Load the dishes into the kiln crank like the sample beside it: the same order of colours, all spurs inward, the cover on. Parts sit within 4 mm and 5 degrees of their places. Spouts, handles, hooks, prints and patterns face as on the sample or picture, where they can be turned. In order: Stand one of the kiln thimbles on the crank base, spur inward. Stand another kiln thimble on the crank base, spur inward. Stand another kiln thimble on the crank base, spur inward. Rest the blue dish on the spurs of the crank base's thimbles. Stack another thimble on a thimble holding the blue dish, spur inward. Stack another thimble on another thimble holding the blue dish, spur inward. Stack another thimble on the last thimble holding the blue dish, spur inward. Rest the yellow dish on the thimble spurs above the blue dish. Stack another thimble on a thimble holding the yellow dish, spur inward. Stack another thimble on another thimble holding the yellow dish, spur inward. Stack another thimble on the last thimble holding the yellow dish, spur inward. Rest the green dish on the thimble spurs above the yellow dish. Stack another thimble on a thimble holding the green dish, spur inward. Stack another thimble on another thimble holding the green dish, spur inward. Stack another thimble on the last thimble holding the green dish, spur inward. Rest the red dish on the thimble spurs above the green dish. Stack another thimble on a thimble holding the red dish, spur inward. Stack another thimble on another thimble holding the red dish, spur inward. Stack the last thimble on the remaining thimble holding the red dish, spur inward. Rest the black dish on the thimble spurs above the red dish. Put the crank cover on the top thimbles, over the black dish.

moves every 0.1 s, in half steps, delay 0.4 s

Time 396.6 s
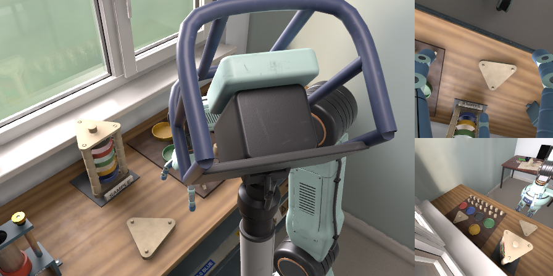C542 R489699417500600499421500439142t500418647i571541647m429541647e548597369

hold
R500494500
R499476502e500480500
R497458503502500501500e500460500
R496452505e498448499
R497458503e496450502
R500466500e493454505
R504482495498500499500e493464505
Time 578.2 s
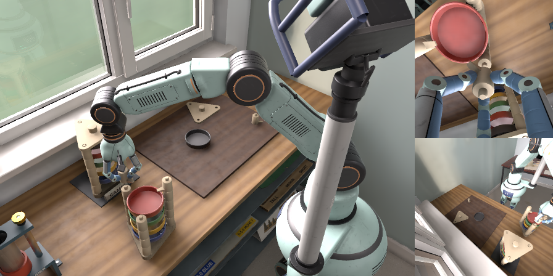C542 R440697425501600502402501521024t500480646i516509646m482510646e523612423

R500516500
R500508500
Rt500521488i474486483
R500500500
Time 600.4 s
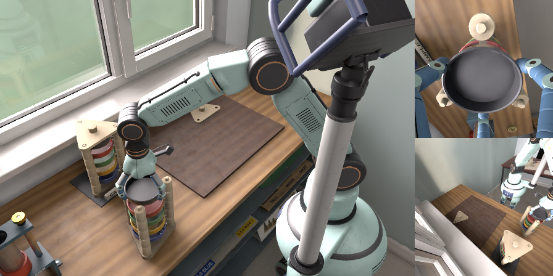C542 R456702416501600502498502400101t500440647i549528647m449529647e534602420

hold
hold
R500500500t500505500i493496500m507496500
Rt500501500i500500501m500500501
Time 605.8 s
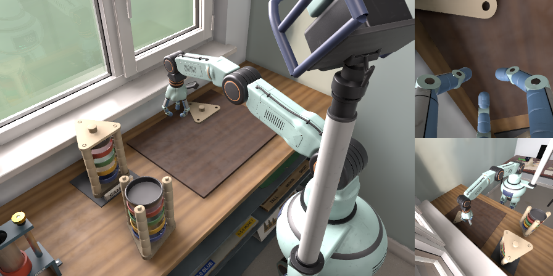C542 R470736554497600506493506400040t500472647i524514646m476514646e530658487

B500467500
R500500500 B500466500
B500466500
B501467500
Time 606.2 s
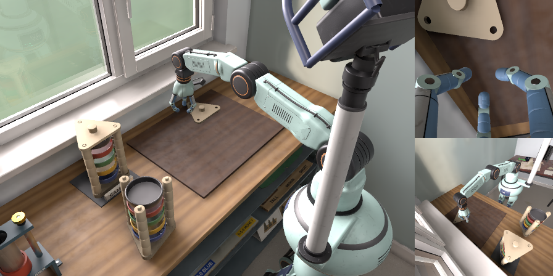C542 R478736562497600506493506400040t500472647i524514646m476514646e536658495

B501470500
B500473500
B500478500
B500484500
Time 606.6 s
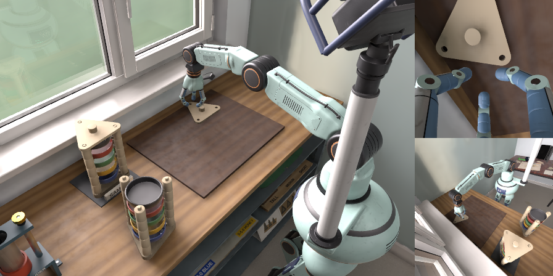C542 R488736574497600506493505400040t500472647i524514646m476514646e546658506

B500491500
hold
hold
hold
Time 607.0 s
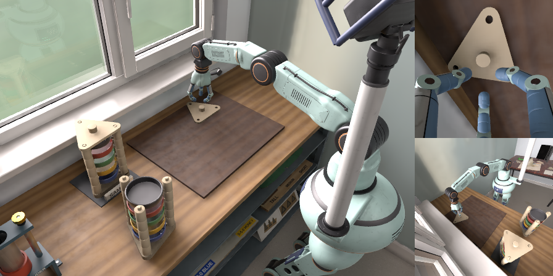C542 R495736582496600506493505400040t500472647i524514646m476514646e554658515

hold
hold
R502520504
R505540507499500502500
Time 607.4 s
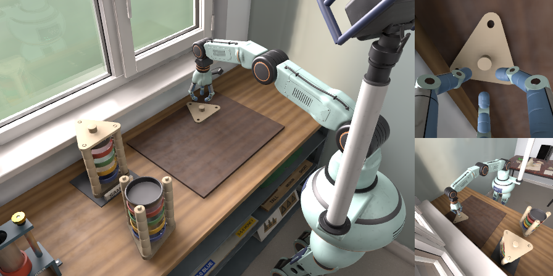C542 R496736583497600506493506400040t500472647i524514646m476514646e556658516

R503558505
R502566504t500506500i496498500m504498500
R500560500
R500538500500500503500t500506500i496497500m504497500
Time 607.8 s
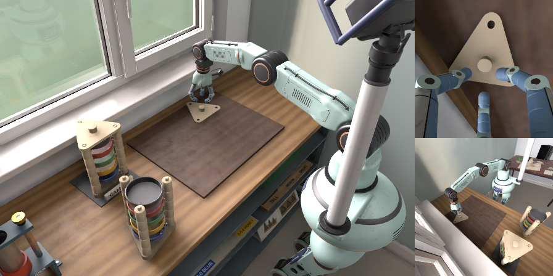C542 R496739583496600506493505400040t500472647i524514646m476514646e556659517

R498518499t500506500i496497500m504497500
Rt500505500i496497500m504497500
R500502500t500501499i496498500m504498500
Rt500505498i496498498m504497498
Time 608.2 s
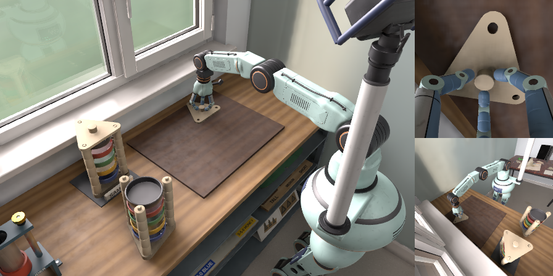C542 R497752584496600505493505400033t500477647i521513646m479513646e556668518

Rt500513494i487492493m514492492
Rt500521490i478487487m523487486
Rt500523488i476486484m526485483
Rt500521489
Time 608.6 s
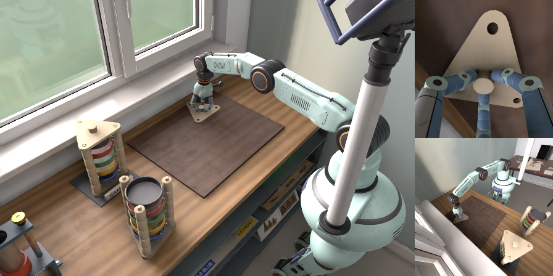C542 R497753584495600505493505400027t500479647i518510647m481511647e556668518

R500496500
R500478500
R498456499
R497430492
R494414479500498500500
R487412457
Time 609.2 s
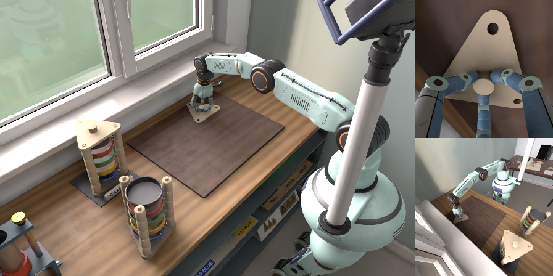C542 R497753584495600505492505400023t500482646i516510645m482510646e556668518

R482422433500498500500
R476438415498496499500
R474450405498496499500
R472458401500496500500
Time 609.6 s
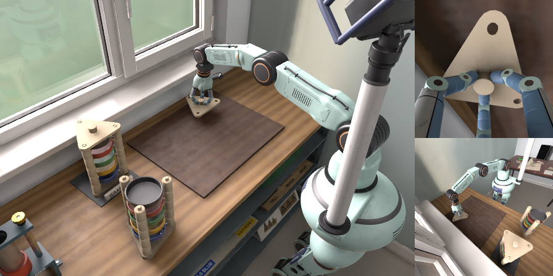C542 R496740582495600505493505400023t500482646i516510645m482511646e556657516

R472462401500496500500
R472462401498496499500
R471462400498496499500
R472464401500496500500
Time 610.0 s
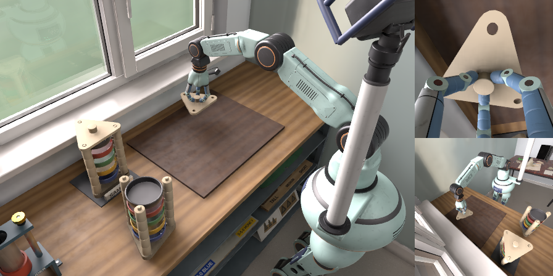C542 R491726565495600505495505400023t500482646i517510645m482511646e555637506

R472464398500496500500
R472464401
R471464403498496499500
R472464401
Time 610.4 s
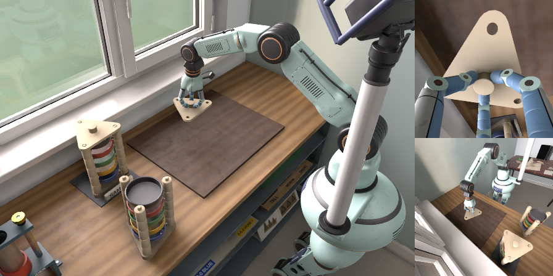C542 R485718543495600505498505400023t500482646i517510645m482511646e554624494

R474462400499496502500
R472462401499496502500
R471464403500496500500
R472464401500496500500
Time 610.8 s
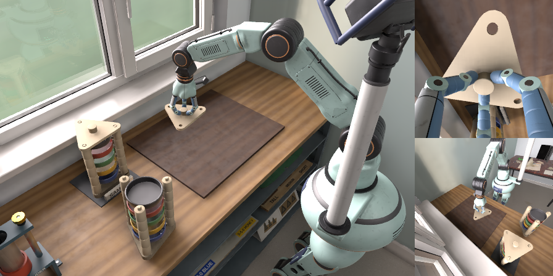C542 R479711521495600506501506400023t500482646i517510645m482511646e554616482

R474464402
R474464402497496500500
R472464401
R470464401500496500500
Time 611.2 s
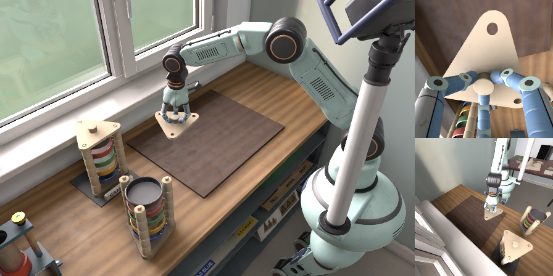C542 R473703499495600506504506400023t500482646i517510645m482511646e554611471

R466464403500496500500
R457464406
R451468414500496500500
R443472428
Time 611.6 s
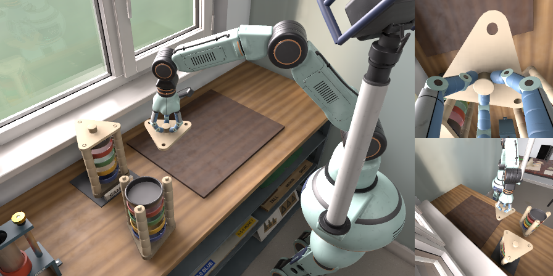C542 R467695477495600505507506400023t500482646i517510645m482511646e553610462

R441480446
R454494465497498500500
R471508482
R487506494
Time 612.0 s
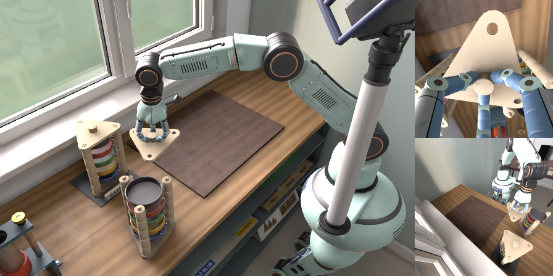C542 R457688457495600506509506401023t500482646i517510645m482511646e547615452

hold
hold
R500498500
hold
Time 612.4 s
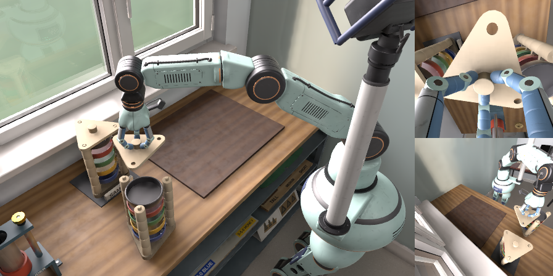C542 R447687448495600505511505401023t500482646i517510645m482511646e537629448

R500498497
R505498486
R511498470m525484483
R515498449502500501500
R520498435502502501500
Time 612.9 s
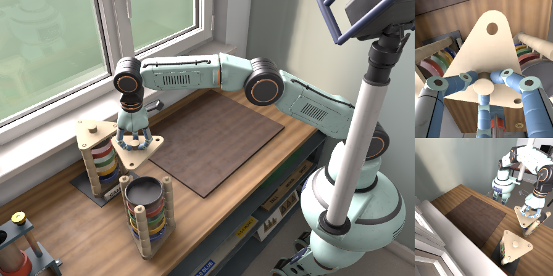C542 R447687448495600505511505401023t500482646i517510645m482511646e537629448

R522498423
R523498416
R522500421
R520502435499502502500
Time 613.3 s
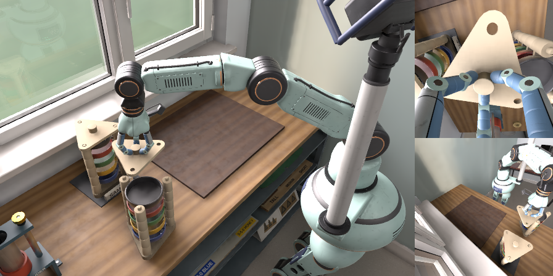C542 R449687441494600505511506401023t500482646i517510645m482510646e539626445

R515502452
R511500467
R505500483
hold
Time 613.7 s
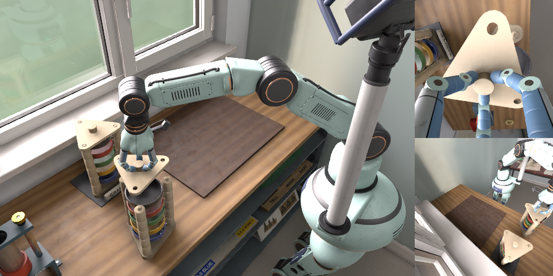C542 R453688424494600506510506401023t500482646i517510645m482510646e542622437

hold
hold
R503514503500498497500
R503530503
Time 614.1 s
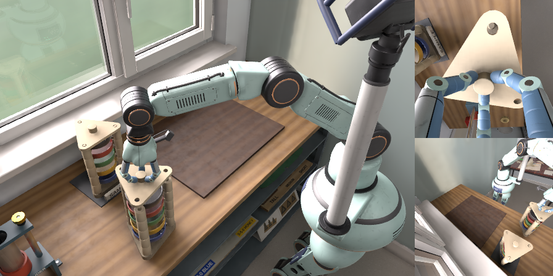C542 R456688416493600505509506401023t500482646i517510645m482510646e544621434

R502532501
R502522501
R502516501
R500514500
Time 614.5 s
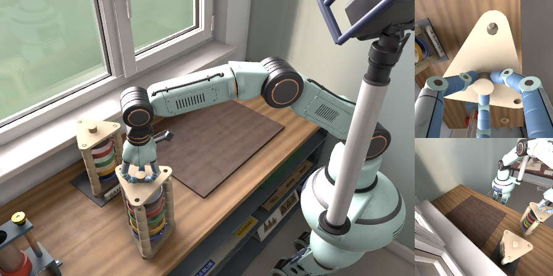C542 R456689416494600505510506401023t500482646i517510645m482510646e543621434

R501508498
hold
hold
R500500500
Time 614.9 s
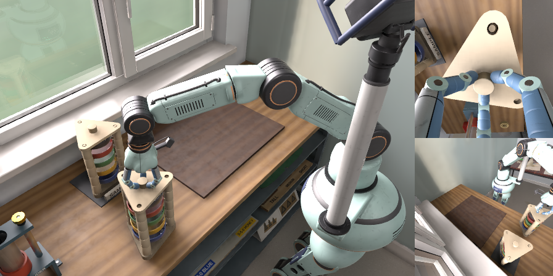C542 R456696417495600505510506401023t500482646i517510645m482510646e543622434

R500502500t500516492i482489490m519487488
Rt500505498i494496497m507495497
Rt500499500i501500500m499501500
Rt500497500i503502500m498502500
Rt500496500i504503500m496503500
Rt500492500i507504501m494504500
Ri509505502
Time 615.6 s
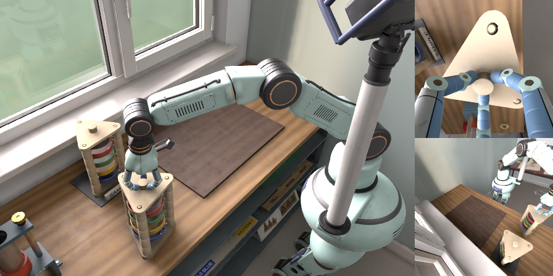C542 R456697417495600505510506401024t500480647i517510645m482510646e543622434

Rt500496500i510505502m498501500
R500498500t500494500i513508502m496502501
R500482500t500485500i523513501m488507501
R502466501i523513500m488507500
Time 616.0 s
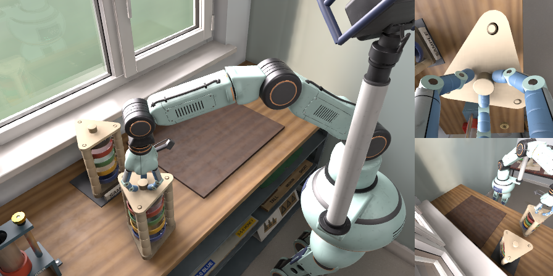C542 R456697417495600505510506401035t500474647i520512645m477514646e543622434

R510456506t500491500i509505500
R521458516i498499500
R542468534498498499500i494496500
R563478550497498497500i495497500
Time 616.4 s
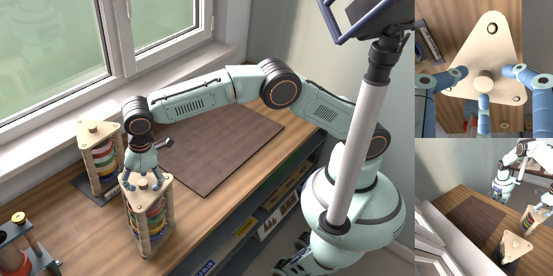C542 R456694417495600505510506401062t500462647i537521647m469518647e543622434

R575486560498498496500
R579492564497498495500
R579496564497498495500
R578498563497496495500
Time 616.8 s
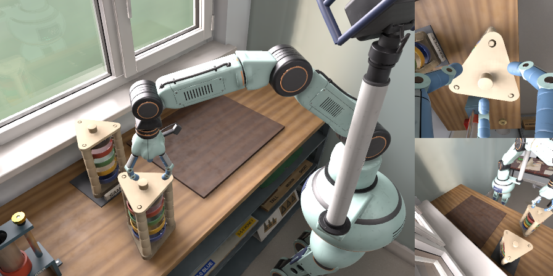C542 R463686422495600504511505401072t500457647i539523646m463522646e548614437

R577498560
R569498555498498496500
R552498541
R533498526
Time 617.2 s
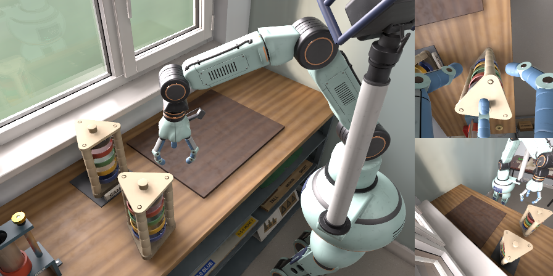C542 R481685436498600502513502401071t500457647i538522647m463522646e563600445

R517500515
hold
hold
hold
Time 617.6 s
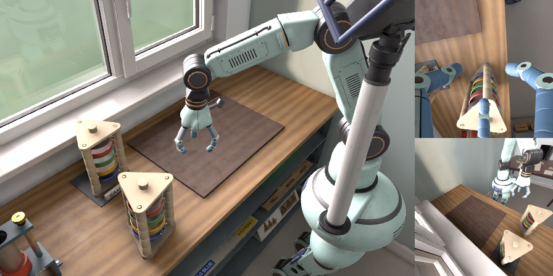C542 R494684446499600500514500401071t500457647i538522647m463522646e575593451

hold
hold
hold
hold
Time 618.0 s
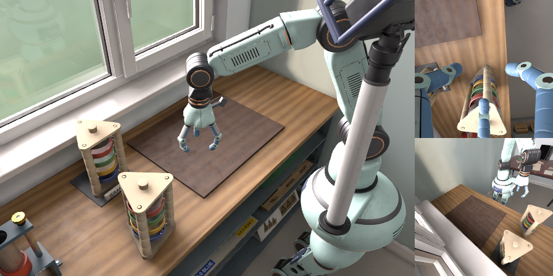C542 R495684447500600500514500401071t500457647i538522647m463522646e577592452

hold
hold
hold
hold
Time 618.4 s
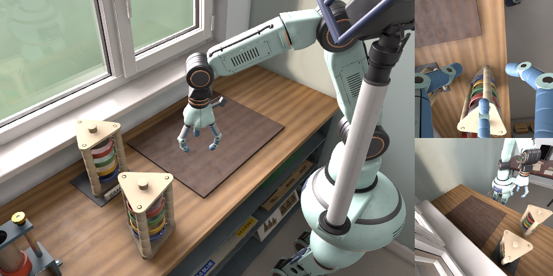C542 R495684447500600500514500401071t500457647i538522647m463522646e577592452

hold
hold
hold
hold
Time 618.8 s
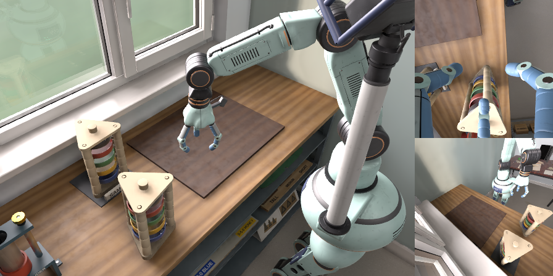C542 R495684447500600500514500401071t500457647i538522647m463522646e577592452

done
